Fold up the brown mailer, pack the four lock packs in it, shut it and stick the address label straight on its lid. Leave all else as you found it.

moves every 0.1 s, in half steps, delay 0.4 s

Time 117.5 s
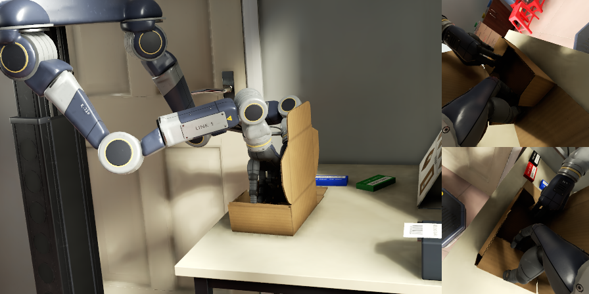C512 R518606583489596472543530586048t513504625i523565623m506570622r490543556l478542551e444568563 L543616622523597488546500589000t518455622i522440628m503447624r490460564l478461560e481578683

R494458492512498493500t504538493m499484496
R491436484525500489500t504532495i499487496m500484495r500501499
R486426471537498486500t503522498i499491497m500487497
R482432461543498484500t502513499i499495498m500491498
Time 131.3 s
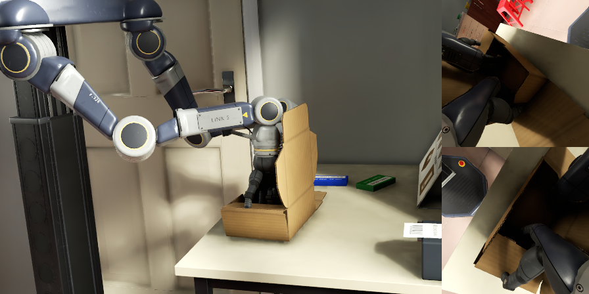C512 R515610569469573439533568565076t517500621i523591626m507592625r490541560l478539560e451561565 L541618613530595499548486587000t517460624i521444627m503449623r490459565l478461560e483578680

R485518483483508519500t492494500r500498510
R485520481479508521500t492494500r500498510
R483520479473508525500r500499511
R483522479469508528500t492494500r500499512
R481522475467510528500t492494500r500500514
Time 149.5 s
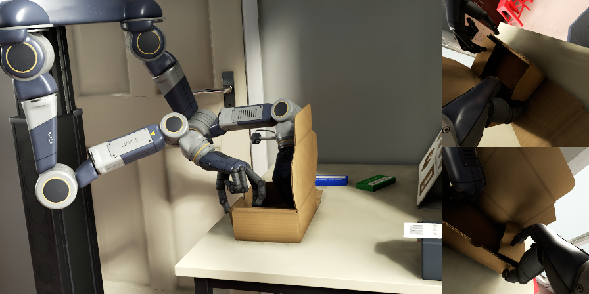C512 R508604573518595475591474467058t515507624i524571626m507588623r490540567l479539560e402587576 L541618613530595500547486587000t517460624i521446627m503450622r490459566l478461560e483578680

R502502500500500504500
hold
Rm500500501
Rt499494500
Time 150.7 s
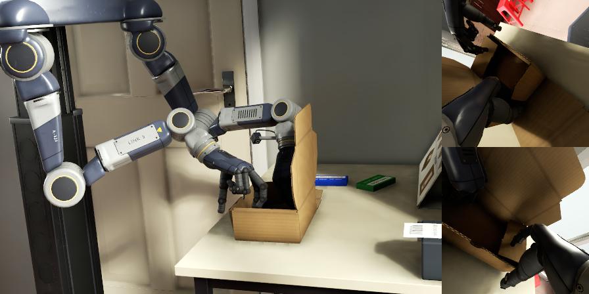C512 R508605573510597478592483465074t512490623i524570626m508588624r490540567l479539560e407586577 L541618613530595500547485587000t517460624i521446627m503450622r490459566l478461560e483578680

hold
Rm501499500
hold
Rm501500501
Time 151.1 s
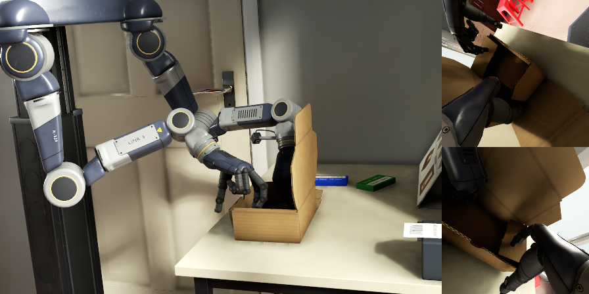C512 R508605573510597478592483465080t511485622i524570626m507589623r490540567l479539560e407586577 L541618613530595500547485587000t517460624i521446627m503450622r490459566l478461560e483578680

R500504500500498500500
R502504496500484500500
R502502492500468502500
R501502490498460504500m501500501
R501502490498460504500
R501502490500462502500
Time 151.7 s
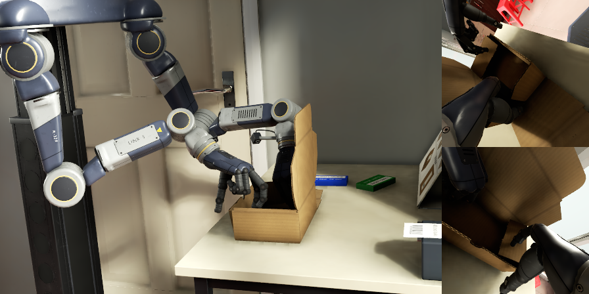C512 R508605573510597478592482465079t511484621i524570626m507588623r490540567l479539560e406586577 L541618613530595500547485587000t517460624i521446627m503450622r490459566l478461560e483578680

R503502490502464502500m500500499
R503502490502466502500m499500499
R503502490502466502500
R506502492502466502500
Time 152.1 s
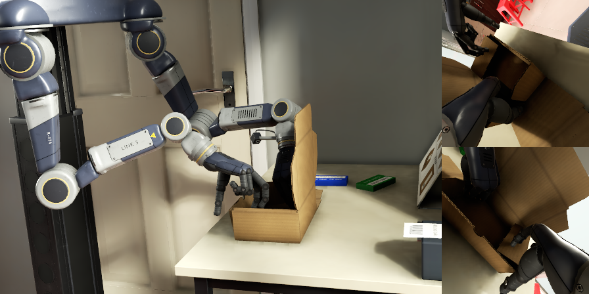C512 R508605572513597480598484488079t511484621i523569626m507588624r490540567l479539560e403587576 L541618613530595500547485587000t517460624i521446627m503450622r490459566l478461560e483578680

R506502492504466500500
R506504492506466500500
R506504492504466500500
R508502492506466500500
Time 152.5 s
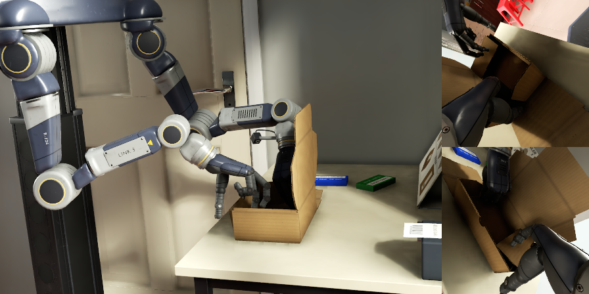C512 R508605570517598486597485518079t511484621i524569626m507588623r490540567l479539560e403587575 L541618613530595500547485587000t517460624i521446627m503450622r490459566l478461560e483578680

R508502492508466500500
R508504492508466500500
R508504494508466502500
R508502496508464502500
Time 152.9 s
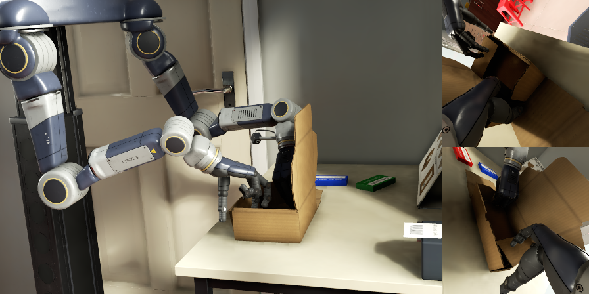C512 R510606568520598494589484543079t511484621i524569626m507588623r490540567l479539560e408586573 L541618613530595500547485587000t517460624i521446627m503450622r490459566l478461560e483578680

R510502495506464502500
R510502495506466502500
R510502495508466502500
R508504496508468504500
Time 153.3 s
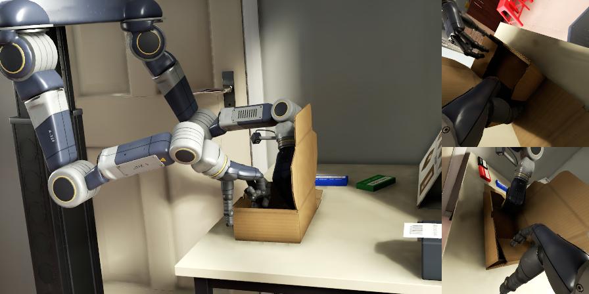C512 R511606567520598506575481563079t511484621i524570626m507588623r490540567l479539560e415584569 L541618613530595500547485587000t517460624i521446627m503450622r490459566l478461560e483578680

R508504498506470504500
R510502497504470502500
R510502499504472502500
R506502500504482502500
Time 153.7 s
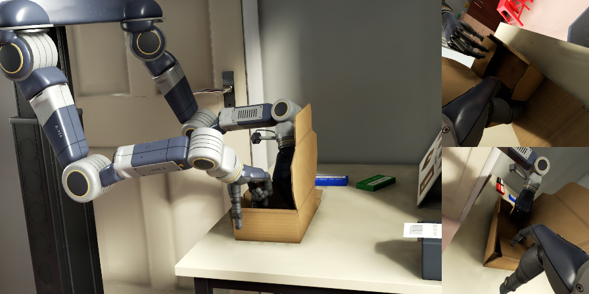C512 R513606566516597517555477580079t511484621i524570626m507588623r490540567l479539560e425580564 L541618613530595500547485587000t517460624i521446627m503450622r490459566l478461560e483578680

hold
hold
hold
hold
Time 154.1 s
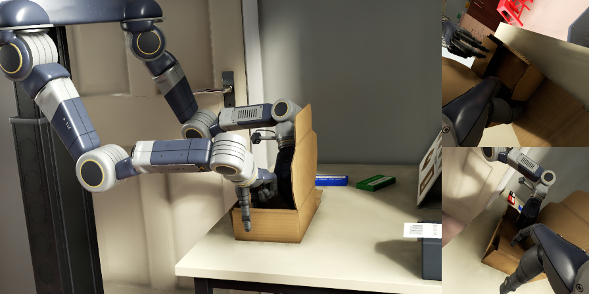C512 R514607566510597524536474590079t511484621i524570626m507588623r490540567l479539560e435573558 L541618613530595500547485587000t517460624i521446627m503450622r490459566l478461560e483578680

Rt504521503i497501499m497490502
Rt505529504
Rt505528503i496501499m498489502
Rt503520500i496501500m500490500
Ri497500500m500493500
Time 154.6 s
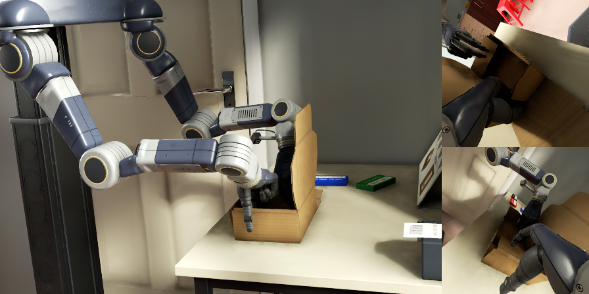C512 R514607566509596525533473590079t511484621i524570626m507588623r490540567l479539560e436572557 L541618613530595500547486587000t517460624i521446627m503450622r490459566l478461560e483578680

Ri499499501
Ri502499501m500496500
Rt500504499i503499500m500494499
Rt500506499i503499500m500492499
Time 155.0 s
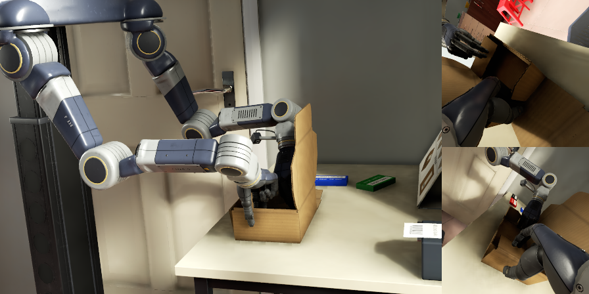C512 R514607566509596525533473590047t516512625i520572625m504577625r490540567l479539560e436572557 L541618613530595500547486587000t517460624i521446627m503450622r490459566l478461560e483578680

Rt500508498m500492498
Rt500509498m500492498
Rt500510498m500493497
hold
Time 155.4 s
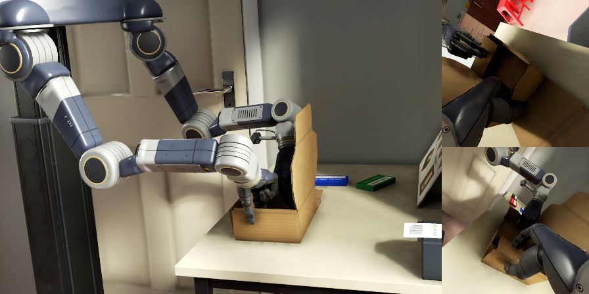C512 R514607566509596525533473590038t517519625i520571626m504572626r490540567l479539560e436572557 L541618613530595500547486587000t517460624i521446627m503450622r490459566l478461560e483578680

hold
R500500502492500502500
R502502504482500505500
R502508506474500509500
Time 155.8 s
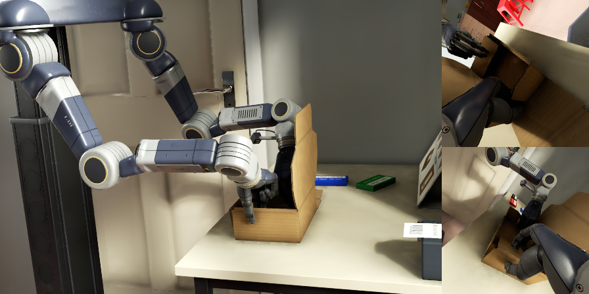C512 R514607566509596525533473590034t517521624i521571626m504570625r490540567l479539560e436572557 L541618613530595500547486587000t517460624i521446627m503450622r490459566l478461560e483578680

R502514508469500514500
R503516510467502514500
R502518508467502514500
R502520508465500514500
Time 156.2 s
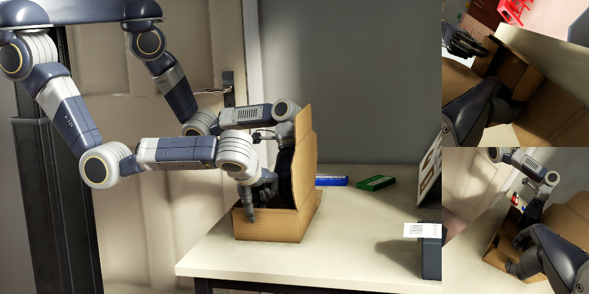C512 R514607566507598519534479592033t517522624i521571626m504569624r490540567l479539560e436572558 L541618613530595500547486587000t517460624i521446627m503450622r490459565l478461560e483578680

R502520508465500514500
R502522506467500512500
R502524504472500509500
R500526502482500507500t498495502m500508504
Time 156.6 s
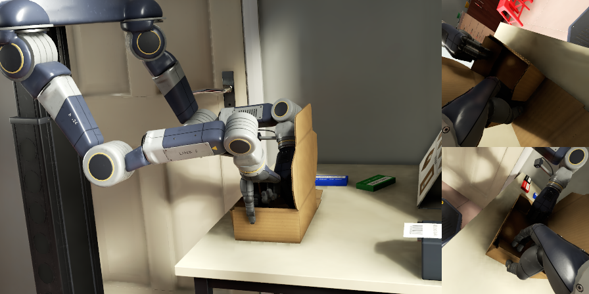C512 R514609566498600495535505594028t517525623i521571626m504565623r490540567l479539560e438571559 L541618613530595500547485587000t517460624i521446627m503450622r490459565l478461560e483578680

R498526500t497493502m500512505
Rt497493502m501514504
Rt498497500m501511502
R498506498500500502500t500503499i499500499m500501500
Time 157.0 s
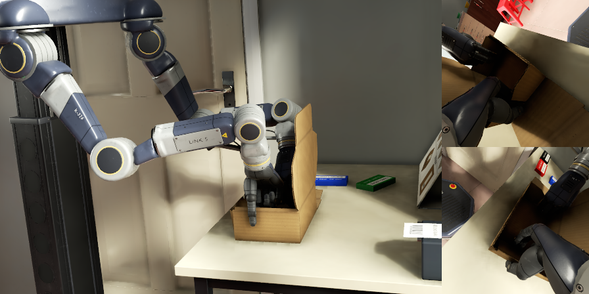C512 R515613567490595471533530589029t517524624i521571626m504565622r490540567l479539560e441570561 L541618613530595500547485587000t517460624i521446627m503450622r490459565l478461560e483578680

Rt501508497m499493499
Rt502512496m499490498
Rt502514497i500493500m500496498
Rt502517500i501491501m500489500
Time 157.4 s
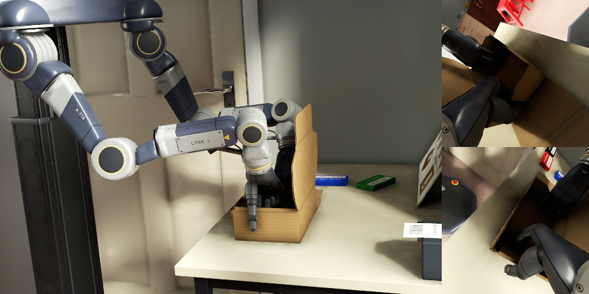C512 R515615567489594468533534588045t514515626i521571626m505580627r490540567l479539560e441570561 L541618613530595500547485587000t517460624i521446627m503450622r490459565l478461560e483578680

Rt502514501m500483494
Rm500483494
R500504504t501513499m501483493
Ri500495499m501483493
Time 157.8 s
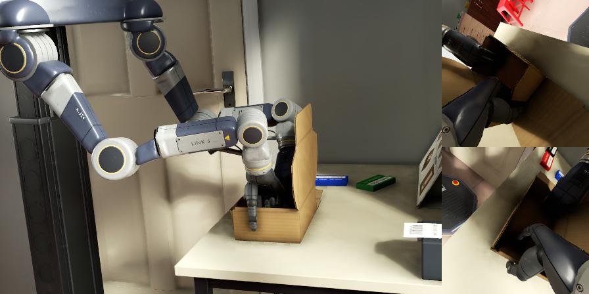C512 R515616566488594469533534588034t515524623i521572625m504574626r490540567l479539560e441570561 L541618613530595500547485587000t517460624i521446627m503450622r490459565l478461560e483578680

hold
hold
hold
hold
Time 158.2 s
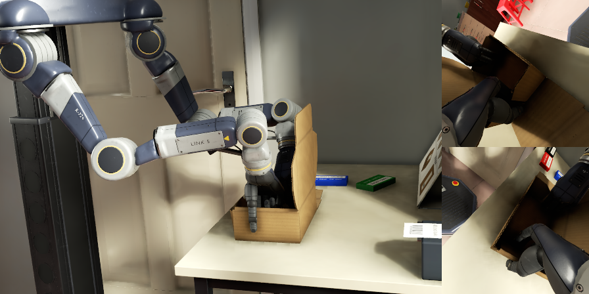C512 R515615566488594469533533589029t515525626i522569627m504569626r490540567l479539560e441570561 L541618613530595500547485587000t517460624i521446627m503450622r490459565l478461560e483578680

R500510506
R500514506
R500514506
hold
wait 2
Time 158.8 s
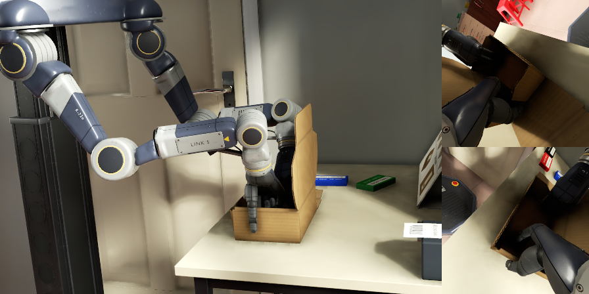C512 R515616566489595470533532589028t515525626i522568626m504568626r490540567l479539560e441570561 L541618613530595500547485587000t517460624i521446627m503450622r490459565l478461560e483578680

Rt502524495i499490499m500488498
Rt503526494i499488498m500487497
hold
R503510510m501487495
Rt502521495
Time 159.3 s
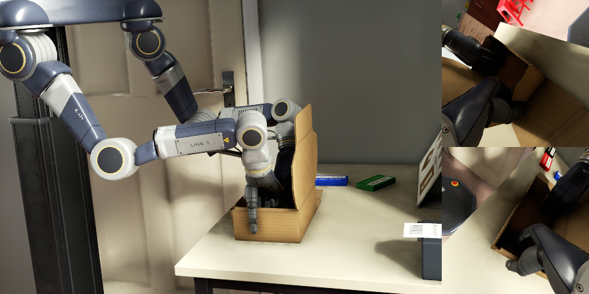C512 R515616566489595470533532589027t515525626i522567626m504567625r490540567l479539560e441570561 L541618613530595500547485587000t517460624i521446627m503450622r490459565l478461560e483578680

Rm501487495
hold
hold
hold
R503512510
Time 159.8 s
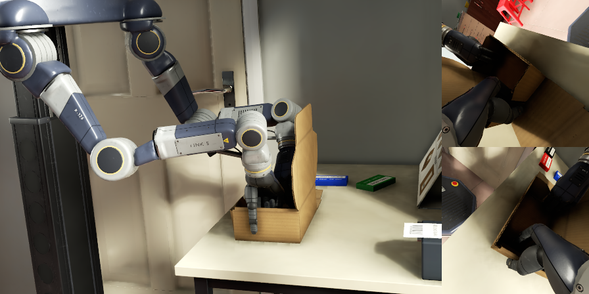C512 R514616566489595471533531589021t516529625i522565627m504565626r490540567l479539560e441570561 L541618613530595500547485587000t517460624i521446627m503450622r490459565l478461560e483578680

R503514510
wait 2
Rt499510499i499495499m500494499
Rt502524494i499482494m501484493
hold
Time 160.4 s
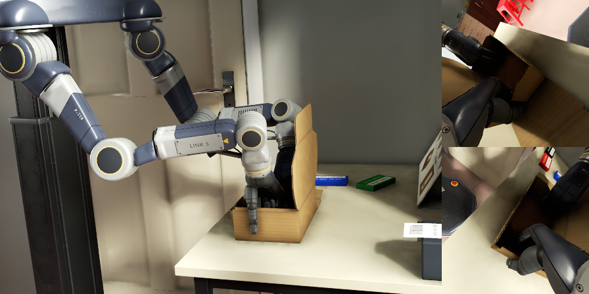C512 R515616566489595471533531589020t516529625i522564627m504564626r490540567l479539560e441570561 L541618613530595500547485587000t517460624i521446627m503450622r490459565l478461560e483578680

R503512510i499484494
Ri498486495
hold
Ri499488496
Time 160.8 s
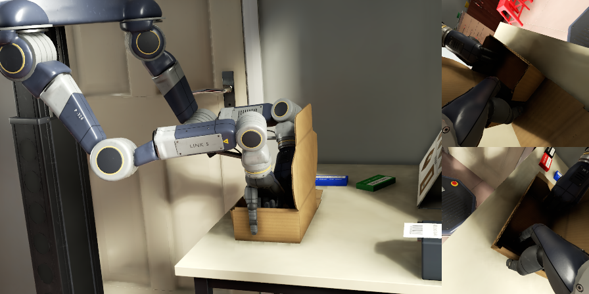C512 R515617566489595471533531589019t515528625i522562626m504563626r490540567l479539560e441570561 L541618613530595500547485587000t517460624i521446627m503450622r490459565l478461560e483578680

hold
hold
R498490502508500498500t500508498i501497499m502498499r500500499l500500499
R494472494524500493500t501513496i501494498m502495498r500500497l501500497
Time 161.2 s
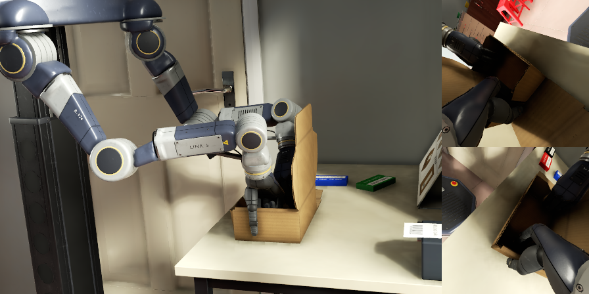C512 R514617565489595471533531589016t515530625i521560626m504561625r490540567l479539560e440570561 L541618613530595500547485587000t517460624i521446627m503450622r490459565l478461560e483578680

R493468488528500491500t501515495i500493497m502494497
R495472486529502489500t502514496i500494498m500496498r500500497
R497478482533504486500i500497499m500499499r500500497l501500497
R497482480537504484500t502519495m500499500r500500497
R495488482537504486500i499496499r500499496
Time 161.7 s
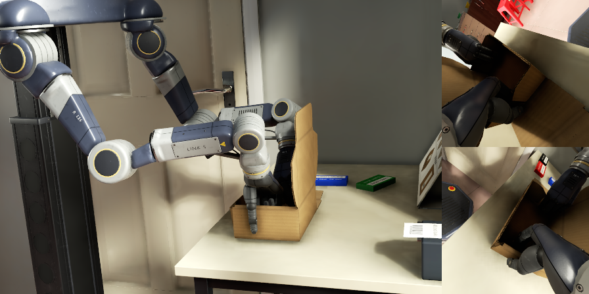C512 R514615566492598481533521592016t515530625i523560626m506561625r490541567l479539559e439571560 L541618613529596499547486587000t517460624i521445627m503450622r490460566l478461560e483578680

R497492482537506486500r500498495l500500498
R497494480539506484500t503519495i499496499l500500498
R497502486539504484500t503515496m500499499r500499496l500500498
R500510494535502488500t502508498r500500497l500501498 L500528508
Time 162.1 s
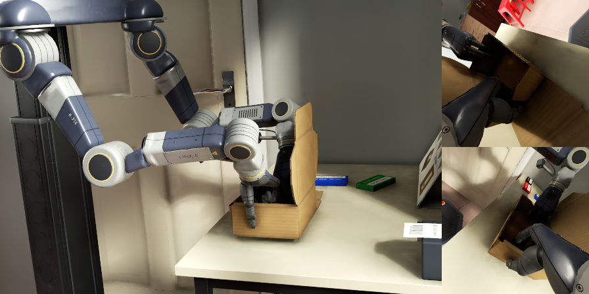C512 R514611566501600503533497594017t515527626i524559625m506560624r489546568l480539556e437572558 L541618613529596499547487587000t518459624i521444627m503449622r490460566l478461560e483578680

R500512496533502488500t502506498i499496498l500501499
R500514498529502488500t502507498i499494498m499496498
R500518500526500491500t502509498i499493498m499494498r500499498l500501500
R500522502516500495500t502514496i499490497m499491497
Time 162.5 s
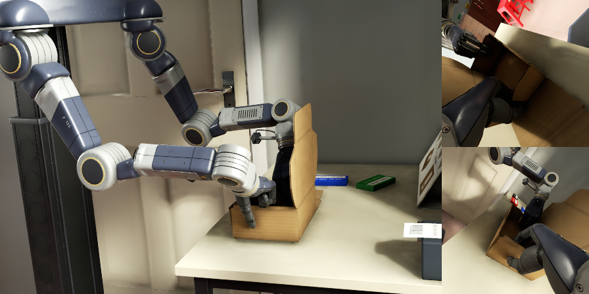C512 R513611563511595530532468589013t516533625i524561626m507562626r489544563l479539554e435572556 L541618612529596499547486587000t518460624i521445627m503450622r490459566l478461560e483578679

R500528506t503521493i498485495m499487495
R503532510492500506500t503522492i497483494m499485493r500500498l500501499
R503536512479500511500t501521492i498486495m500488494
R503538516471500516500i498488496
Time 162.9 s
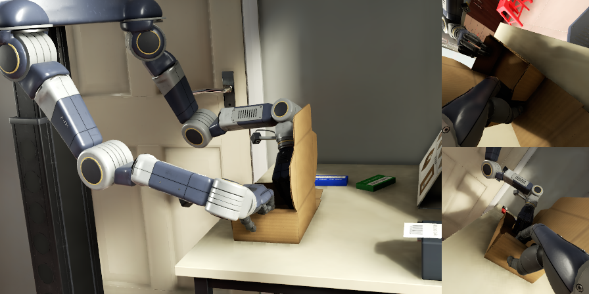C512 R513612563519584550529446579014t516533624i524562626m506563626r489544561l479540552e437570554 L541618612530595500547485587000t518460624i521445627m503450622r490459566l478461560e483578679

R503540518467500520500t500517494m500493497
R503540520465498522500t500515494i498492497r500500498
R501542520465498524500t499512495i498493497m499494497r500500498
R501544522463498526500t499508497i499495498m499496498r500499499
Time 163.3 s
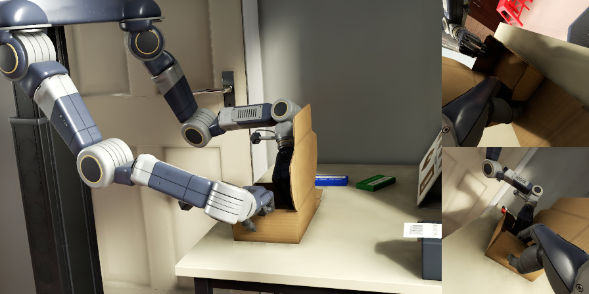C512 R513613562520587546529450582006t517537623i524559625m506558624r489545560l478541552e436571554 L541618612530595500547485587000t517460624i521445627m503450622r490459566l478461560e483578679

R501546522463498528500t498505498i499497499m500497498
R499546518467498526500t498505499m500499500r500500501
R499544514473498523500t499508498m500499500
R497540510483500519500t500512497i500498500
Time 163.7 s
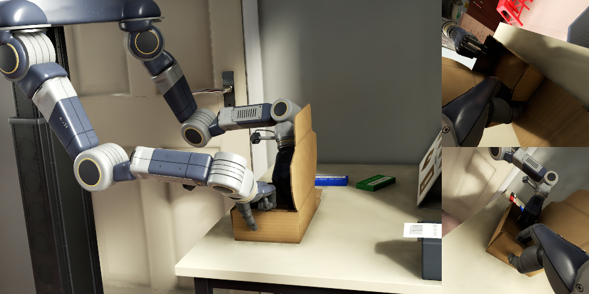C512 R514613562515596524533473590005t518538623i524558625m506559625r490544555l478542551e434573557 L541618613530595500547485587000t517460624i521445627m503450622r490459566l478461560e483578679

Rt500513496
Rt500511497i500499500
R494534504t500509498i500501500m500501500
R494532504504500508500t500506498r500500502
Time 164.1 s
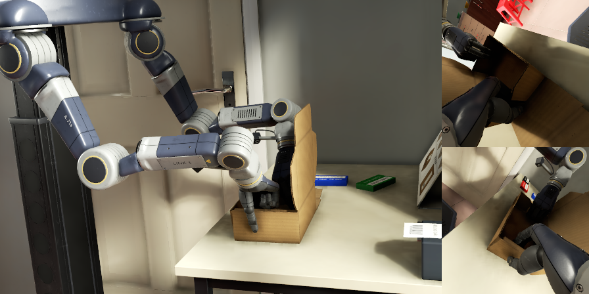C512 R515614564504600500535499594009t516533624i523556624m506557624r490543553l478542551e436573558 L541618613530595500547485587000t518460624i521445627m503450622r490459566l478461560e483578680

R492522500512500505500t500502499i501500500r500500501
R490510499518500503500t500500499i501500500r500500501
R490500499t501499500i500501500m500501500r499500500
R490492499502502504500t501499500i499502500m500503500r500500499
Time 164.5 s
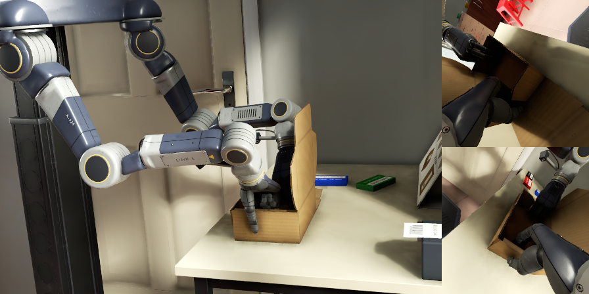C512 R515614564503600496535503594009t515532624i523555624m506557623r490543553l478542551e436573559 L541618613530595500547485587000t518460624i521445627m503450622r490459566l478461560e483578680

R494484500496502504500t501497500i499503500m500504500r500500499
R500480502492500504500t500490500i501514500m500514501r500499502l500500502
R502482502t500482500i501525499m500524500r500498506l500499504
R502490500t500476500i501534498m500533499r500497509l501497505
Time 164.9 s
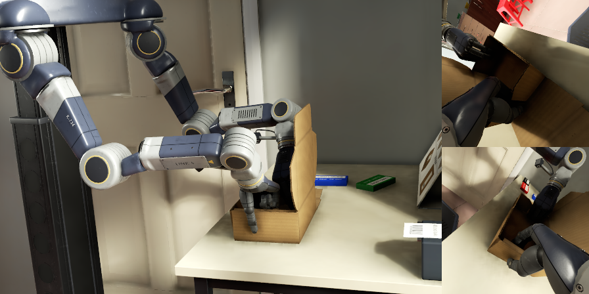C512 R514614564502600504534495594013t515529624i524558625m506558624r490543553l478542551e436573558 L541618613530595500547486587000t518460624i521445627m503450622r490459566l478461560e483578680

Ri499530497m500522500l501498505
Ri499511500m500509501l500500503
Ri499497502m500499501r500500502l500500503
Rm500497501r500500502
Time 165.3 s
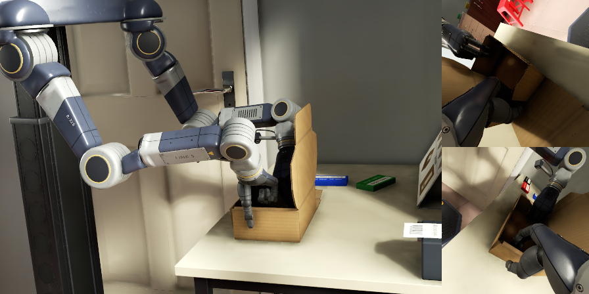C512 R513610564500600501535499594029t515524625i524567625m506568625r490543554l478541552e436572558 L541618613530596500547486587000t518460624i521445627m503450622r490459566l478461560e483578680

Ri500495501m500497500r500500502l501500501
R502500502t500504500i500495500m500499500r500500503l501500501
R504500504498500500500t500512500i500489500m500501500
R506500508496500502500i500488500
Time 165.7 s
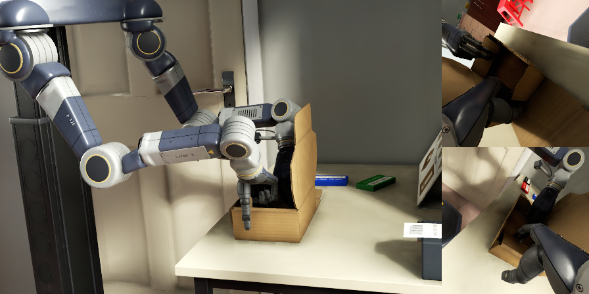C512 R513609564500600501535499594077t515503624i524596624m506593625r490540562l478540558e436572558 L541618613530595500547486587000t518460624i521445627m503450622r490459566l478461560e483578680

R507500510494500502500t499511500i500502500
R507502510490500503500t499510500
R506504508488500505500t500509500
R504506508488500505500t500500499i500495500m500498500
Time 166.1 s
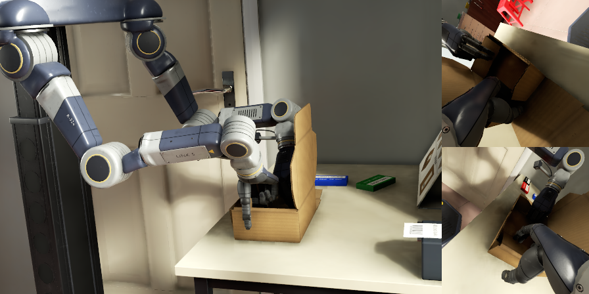C512 R513609564500600500535500594069t516506625i524589625m506592625r490540565l479539560e437572558 L541618613530595500547486587000t518460624i521445627m503450622r490459566l478461560e483578680

R502506506490500505500t501501499i500491500m500495500r500501499l500500498
R502504504490500505500t500501499i500490500m500494500r500501498
R502504502490500503500
R502506502492500502500t500503500i500494500m500497500r500500498
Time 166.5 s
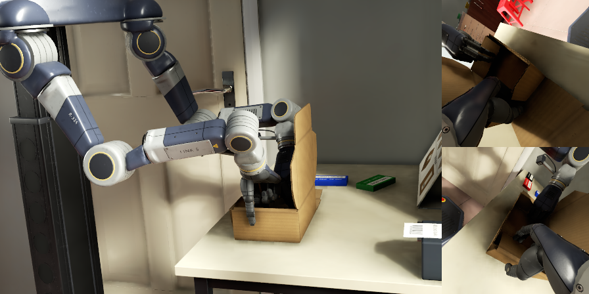C512 R515609566498600494535507594057t515519625i524590625m506593625r490540566l479539560e438571559 L541618613530595500547486587000t518460624i521445627m503450622r490459566l478461560e483578680

R500508502490500505500t500504500m500497500l500500499
R502508502488500505500t500505500
R502510502486500505500t500505500i500495500m500497500
R500512502486500505500t500506499m500497499
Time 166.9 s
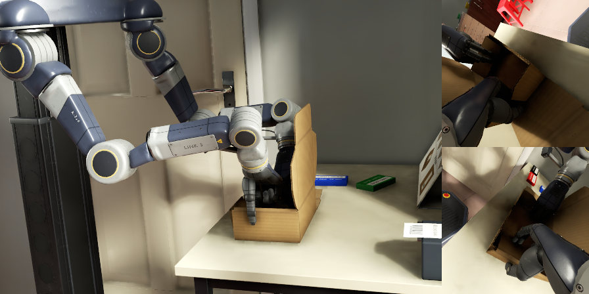C512 R515610566495599486535515593050t515520624i524583625m506588625r490541564l479539558e439571559 L541618613530595500547486587000t518460624i521445627m503450622r490459566l478461560e483578680

R500514504486498505500t501507499i499494499m500496499
R502516504486498507500t501509498i499494499m500496499r500500499
R502516504490500505500t501510498m500496499l501501499
R502516504t501511498i500497500m500496500
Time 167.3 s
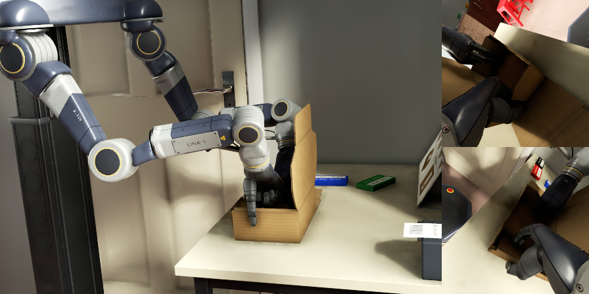C512 R515612566491597478534524591045t515522624i524579626m506585625r490540563l478539557e440570560 L541618613530595500547486587000t518460624i521445627m503450622r490459566l478461560e483578680

R500514504t501512498i500497500m500496500
R500512506t501513497i500496500m500496500r500501499l500500499
Rt501514497i500496500m500496500
R502506506t501516496i500495499m500496499
